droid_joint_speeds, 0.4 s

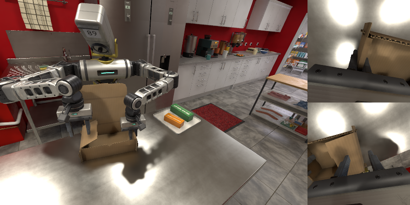R joints 90 39 -76 97 -88 104 64, 456 -167 1074, 0 0 -100, -9 -100 0, 52. L joints 93 20 -96 86 -87 85 62, 472 53 988, 0 0 -100, -7 -100 0, 9. Torso joints 452. Base. Camera 979 -97 1495, -78 38 -49, 39 92 8

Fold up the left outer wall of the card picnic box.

[-0.13, -0.01, -0.24, 0.04, -0.14, -0.31, 0.03, 0.52, 0.01, 0.00, 0.00, 0.00, 0.01, 0.00, 0.00, 1.00, -0.003, 0.000, 0.000, 0.000]
